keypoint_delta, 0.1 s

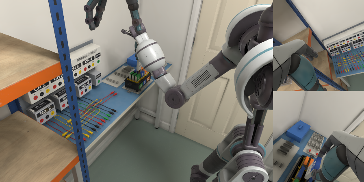R 50 615 1286, -7 100 6, 52 -1 85, 24, tips 21 28 153, 22 88 154, 9 55 79. L -53 199 618, 0 100 0, 96 0 -28, 119, tips 21 14 152, 30 -130 154, 6 -130 154. Base. Camera 1651, 2 58 81, 100 -4 0

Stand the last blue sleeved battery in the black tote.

R500521501507499511491500485t501516497i502485497m500500500 L500500499t500500500m500500500 B500500500
